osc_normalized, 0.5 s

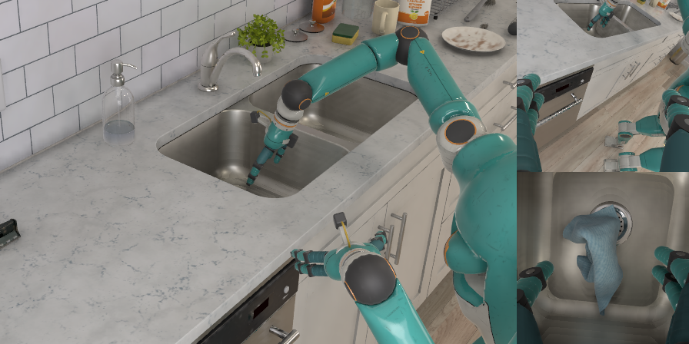R 455 -529 868, 25 -21 -95, -59 -81 2, 109, tips 0 -64 146, 12 63 146, -12 63 147. L 451 113 1098, -9 -89 -44, -97 -3 25, 126, tips 0 75 145, 12 -74 147, -12 -74 147. Camera 839 1244 1971, -18 -83 -52, -98 17 5

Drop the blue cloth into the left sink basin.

[-0.052, 0.054, 0.555, 0.006, 0.010, -0.001, -0.74, 0.000, 0.000, 0.000, 0.000, 0.000, 0.000, 0.000, 0.000, 0.000, 0.000, 0.000, 0.000, 0.000, 0.000, 0.000, -1.00, 0.000, 0.000, 0.000, 0.000, 0.000, 0.000, 0.000, 0.000, 0.000]
